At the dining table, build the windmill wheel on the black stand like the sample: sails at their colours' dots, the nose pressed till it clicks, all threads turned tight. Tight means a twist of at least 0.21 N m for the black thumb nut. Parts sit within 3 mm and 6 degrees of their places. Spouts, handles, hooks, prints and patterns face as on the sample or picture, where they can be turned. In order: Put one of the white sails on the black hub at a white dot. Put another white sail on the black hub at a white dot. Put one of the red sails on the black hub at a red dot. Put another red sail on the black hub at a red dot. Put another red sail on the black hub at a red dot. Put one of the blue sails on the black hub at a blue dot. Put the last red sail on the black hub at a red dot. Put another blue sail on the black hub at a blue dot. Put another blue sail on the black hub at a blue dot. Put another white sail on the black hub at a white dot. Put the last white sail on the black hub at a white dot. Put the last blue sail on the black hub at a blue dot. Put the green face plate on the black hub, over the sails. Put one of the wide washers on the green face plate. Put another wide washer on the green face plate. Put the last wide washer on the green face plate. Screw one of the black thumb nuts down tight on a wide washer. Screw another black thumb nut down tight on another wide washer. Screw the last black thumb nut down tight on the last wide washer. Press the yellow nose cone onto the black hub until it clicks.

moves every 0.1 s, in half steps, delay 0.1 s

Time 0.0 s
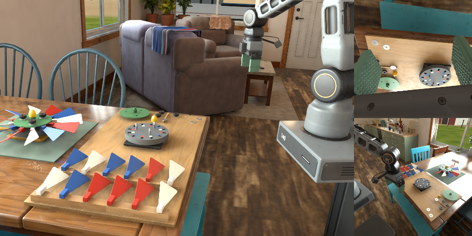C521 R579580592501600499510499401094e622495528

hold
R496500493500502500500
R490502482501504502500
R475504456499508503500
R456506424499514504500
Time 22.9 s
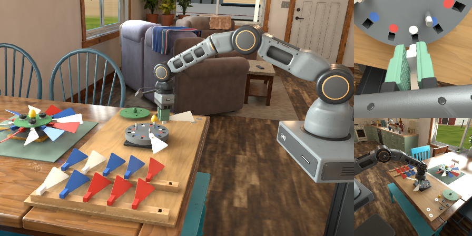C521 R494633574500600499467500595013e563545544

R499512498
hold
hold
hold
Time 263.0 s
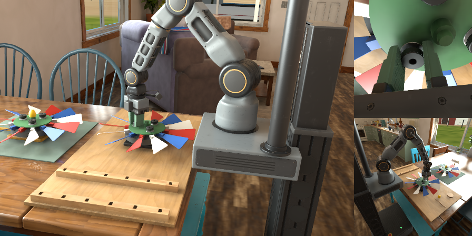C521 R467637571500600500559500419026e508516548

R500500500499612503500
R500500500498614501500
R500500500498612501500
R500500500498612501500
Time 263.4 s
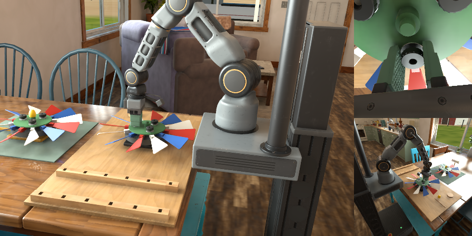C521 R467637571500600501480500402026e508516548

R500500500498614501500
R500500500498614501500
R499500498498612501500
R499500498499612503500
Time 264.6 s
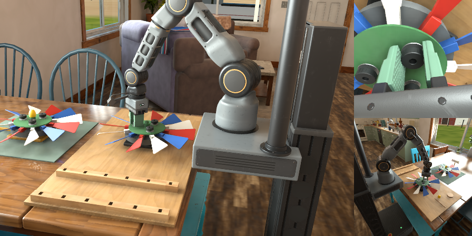C521 R467637571501600500457501590026e508516549

R498500501501594502500
R498500501501574502510
R498500501501544502505
hold
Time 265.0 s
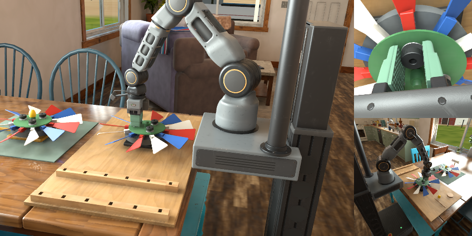C521 R467637571501600500518500598026e508516549

hold
hold
hold
hold
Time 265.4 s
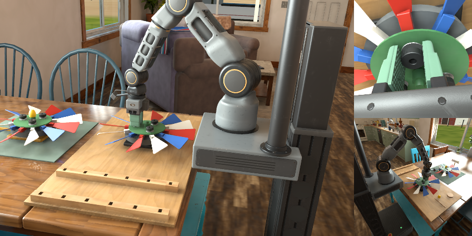C521 R467637571500600500521500598027e508516549

hold
R502500499500494500500
R502500499500472500500
R500500500500444500500
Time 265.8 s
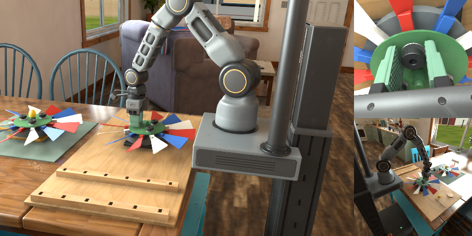C521 R467637571500600500517500599031e508516549

R500500500500416500500
R500500500500398500500
R500500500502390499500
R500500500502388499500
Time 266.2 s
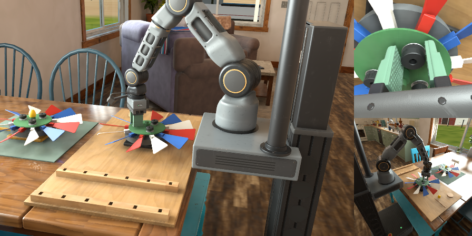C521 R467637571500600500455500589031e508516549

R500500500502386499500
R500500500500386500500
R500500500499386498500
R500500500501388497500
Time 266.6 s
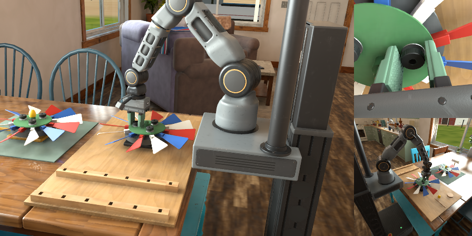C521 R467637571500600500403500526031e508516549

R500500500502388499500
R500500500500386500500
R500500500500388500500
R500500500500388500500
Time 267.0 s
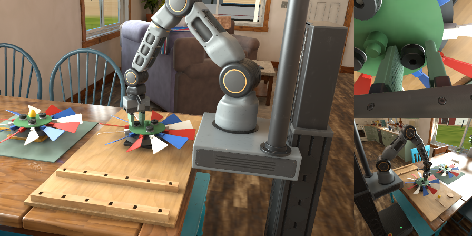C521 R467637571500600500422500438031e508516549

R500498500500388500500
R500498500502388499500
R500500500502386499500
R500500500500386500500
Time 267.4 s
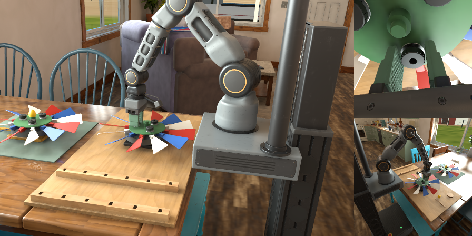C521 R467637571500600500483500401031e508516548

R500500500500388500500
R500500500502386499500
R500500500502386499500
R500500500500388500500
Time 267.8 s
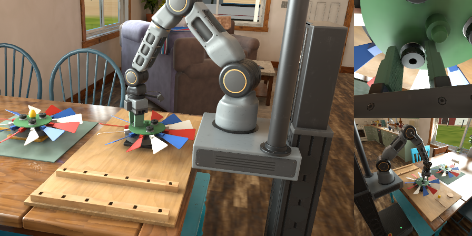C521 R467637571500600500570500428031e508516548

R500500500500388500500
R500500500502386499500
R500500500502388499500
R500500500502390499500
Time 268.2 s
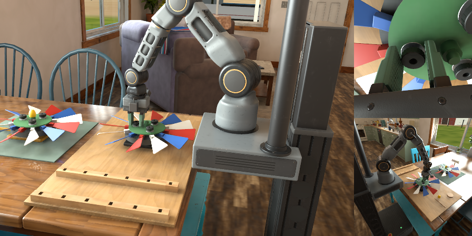C521 R467637571500600500600500493031e508516549

R500500500500406500500
R500500500500426500469
R500500500500458500500
hold
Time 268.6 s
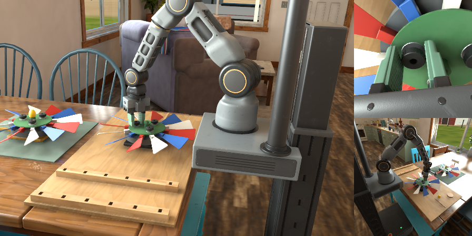C521 R467637571500600500585500553031e508516549

R500500500500498500500
hold
hold
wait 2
R500500500500528500500
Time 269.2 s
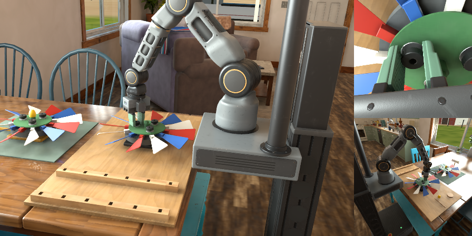C521 R467637571500600500584500555026e508516549

R500500500500556500500
R500500500500582500500
R500500500500600500500
R500500500498606501500
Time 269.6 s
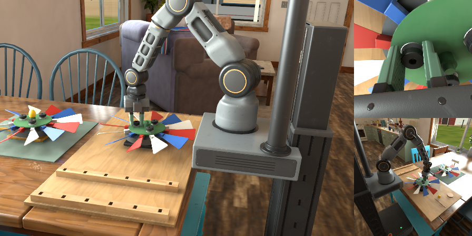C521 R467637571500600500600500502026e508516549

R500500500498608501500
R500500500498610501500
R500500500500608500500
R500500500500610500500
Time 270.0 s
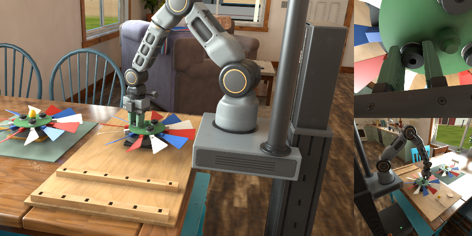C521 R467637571500600500571500430026e508516549

R500500500501610502500
R500500500499608503500
R500500500499608503500
R500500500498610501500
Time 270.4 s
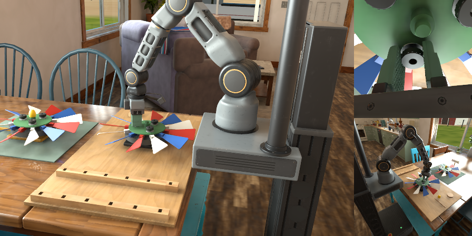C521 R467637571500600500509500400026e508516549

R500500500498610501500
R500500500498608501500
R500500500498608501500
R500500500498608501500
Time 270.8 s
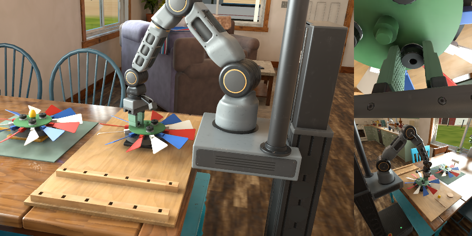C521 R467637571500600501435501424026e508516548

R500500500498606501500
R500500500499592503500
R499500498499574503500
R499500498499562503500
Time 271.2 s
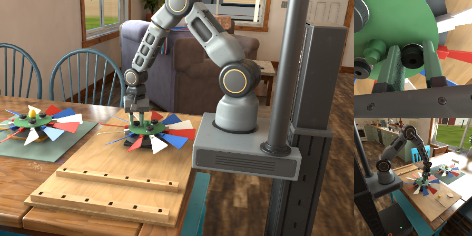C521 R467637571501600501401501485026e508516549

R499500498499552503500
R500500500499538503500
R500500500500494500500
hold
